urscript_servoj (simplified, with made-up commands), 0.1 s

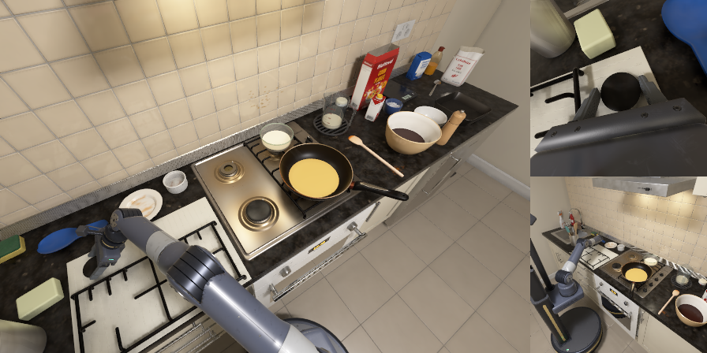R joints -27 70 32 50 63 98, 639 469 18, -2 76 -65, 100 2 -1, 72. Torso joints 467. Base. Camera 143 89 792, 56 -29 -78, -47 -88 -1
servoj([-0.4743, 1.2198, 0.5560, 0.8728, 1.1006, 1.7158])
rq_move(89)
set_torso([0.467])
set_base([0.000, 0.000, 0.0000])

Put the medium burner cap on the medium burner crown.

servoj([-0.4721, 1.2076, 0.5508, 0.8670, 1.1132, 1.7286])
rq_move(102)
